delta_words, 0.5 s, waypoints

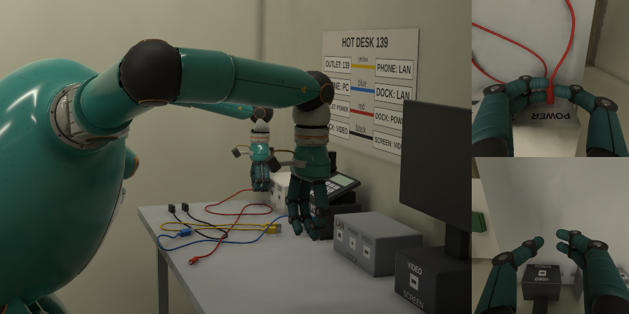R 127 316 1146, -1 100 0, -38 0 93, 19, tips 0 -19 146, 12 17 146, -12 17 146. L 65 433 1972, -3 100 -1, -22 0 98, 7, tips 0 13 128, 12 -10 129, -12 -12 130. Base. Camera 471, 0 17 99, 100 0 0

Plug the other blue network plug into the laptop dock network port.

R right 0 open 1t500500500i500500500m500500500 L left 128 up 121 near 35 tipright 1 open 13t500507501i500493502m500494501 B500500500
